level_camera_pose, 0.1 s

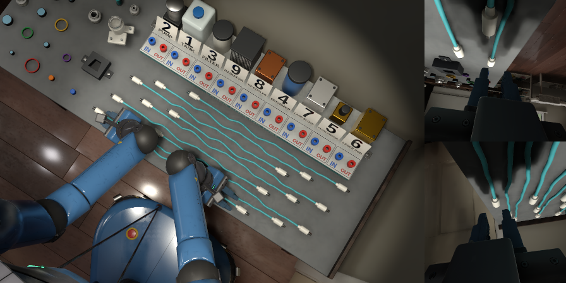R 43 1437 70, 57 73 -38, 55 0 83, 23. L -307 1437 305, -57 73 38, -56 0 -83, 23. Base. Camera 1497, 0 99 17, 100 0 0
R511859267557573462555500583023 L423859326443573538444500417023 B500500500

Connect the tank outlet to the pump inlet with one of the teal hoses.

R512861267557573462556500583023 L421861329443573538444500417023
